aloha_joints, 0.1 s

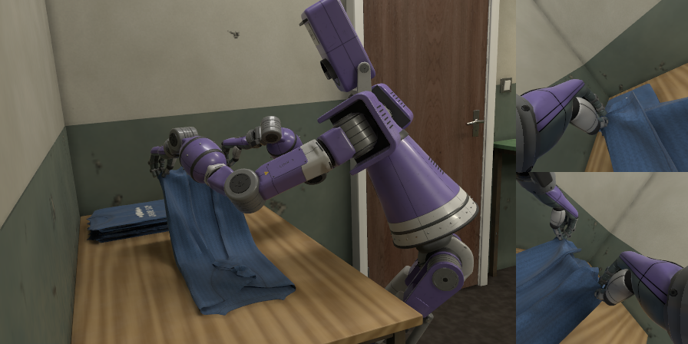R joints 75 13 -47 119 -6 -102 50, 563 -26 1052, 45 -4 -89, 89 -8 45, 0, tips 18 42 123, 21 58 126, 4 55 125, -13 50 121. L joints 86 27 -34 80 48 -57 3, 718 127 1056, 39 -18 -91, -82 39 -42, 0, tips 16 -43 122, 20 -58 125, 4 -57 125, -13 -53 122. Torso joints 426. Base. Camera -171 1351 1361, 40 -89 -21, -92 -39 -7
[1.497, 0.472, -0.602, 1.391, 0.834, -0.997, 0.048, 0.00, 0.016, -0.043, 0.122, 0.020, -0.058, 0.125, 0.004, -0.057, 0.125, -0.013, -0.053, 0.122, 1.312, 0.229, -0.827, 2.072, -0.097, -1.785, 0.872, 0.00, 0.018, 0.042, 0.123, 0.021, 0.058, 0.126, 0.004, 0.055, 0.125, -0.013, 0.050, 0.121, 0.426, 0.000, 0.000, 0.000]

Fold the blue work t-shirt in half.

[1.497, 0.473, -0.602, 1.390, 0.834, -0.996, 0.048, 0.00, 0.017, -0.056, 0.116, 0.020, -0.047, 0.121, 0.004, -0.052, 0.123, -0.013, -0.053, 0.122, 1.312, 0.228, -0.828, 2.072, -0.097, -1.785, 0.871, 0.00, 0.018, 0.059, 0.116, 0.020, 0.043, 0.120, 0.005, 0.050, 0.122, -0.013, 0.051, 0.121, 0.426, -0.001, 0.002, 0.000]
